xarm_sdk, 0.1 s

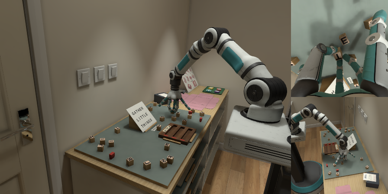R 563 -361 69, -1 0 -100, -23 97 0, 23, tips 0 -22 147, 108 -35 134, 10 14 146, -11 16 147, -107 -35 134. Base. Camera 122 889 566, 45 -84 -30, -88 -48 3
arm.set_servo_cartesian([563.3, -361.1, 69.4, -179.9, -0.5, -166.6])
arm.set_gripper_position(125)
arm.move_thumb(0.0, -22.1, 146.5)
arm.move_index(107.8, -34.6, 133.9)
arm.move_middle(10.5, 14.3, 146.1)
arm.move_ring(-10.8, 15.6, 146.6)
arm.move_little(-107.1, -34.9, 133.8)
base.move(0.0, 0.0, 0.0)

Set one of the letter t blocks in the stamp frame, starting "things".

arm.set_servo_cartesian([533.2, -330.1, 81.6, -179.7, -1.8, -181.3])
arm.set_gripper_position(106)
arm.move_thumb(0.0, -21.0, 145.9)
arm.move_index(109.4, -35.4, 132.4)
arm.move_middle(9.8, 13.8, 145.5)
arm.move_ring(-9.4, 13.3, 145.3)
arm.move_little(-106.2, -35.0, 134.7)
